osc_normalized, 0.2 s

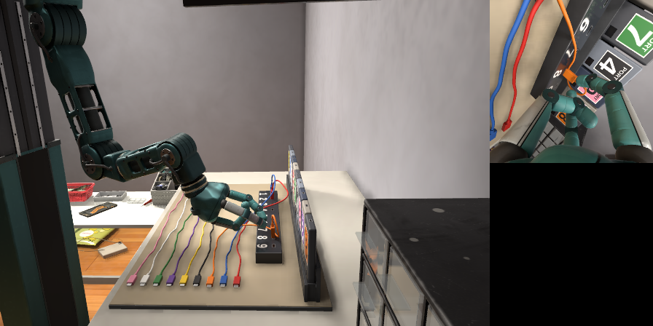R 594 -90 71, 87 16 -47, 46 9 88, 23, tips 0 25 99, 15 9 153, -15 9 152. Base. Camera 759 -858 436, -23 93 -27, 97 24 -3

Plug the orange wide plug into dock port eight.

[0.056, 0.008, -0.007, 0.000, 0.000, 0.000, 0.69, 0.000, 0.000, 0.000, 0.000, 0.000, 0.000, 0.000, 0.000, 0.000, 0.000, 0.000, 0.000]
